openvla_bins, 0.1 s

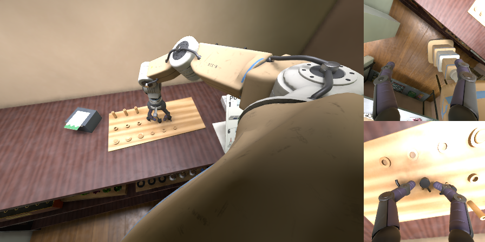R -126 -12 786, 0 60 80, -100 0 0, 38, tips 0 -28 146, 0 27 147. L -461 174 101, 0 60 80, 67 -60 44, 126, tips 0 75 146, 0 -74 147. Base. Head -48 53. Camera 1466, 0 -60 -80

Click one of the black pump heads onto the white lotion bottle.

128 129 129 128 128 128 58 128 129 128 128 127 128 128 128 128 128 128 128 255 128 128 128 128 128 128 128 128 128 128 128
